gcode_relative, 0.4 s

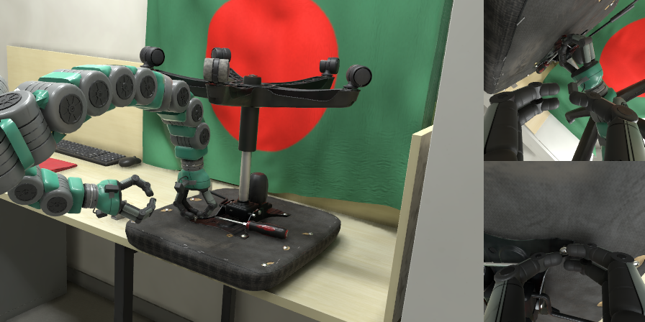R 818 -322 75, 13 -7 -99, 2 100 -7, 3, tips 0 -11 129, 12 10 131, -12 6 130. L 682 -267 157, 75 -65 -13, 57 53 63, 12, tips 0 15 129, 12 -14 130, -12 -14 130. Camera -406 -931 591, 90 36 -25, 39 -92 7

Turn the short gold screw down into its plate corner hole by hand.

T1 G91 G1 X-2.5 Y-4.0 Z-0.4 A7.1 B-0.4 C-51.3 S0.0
T2 G91 G1 X0.1 Y0.2 Z0.0 A0.0 B0.0 C0.0 S12.4
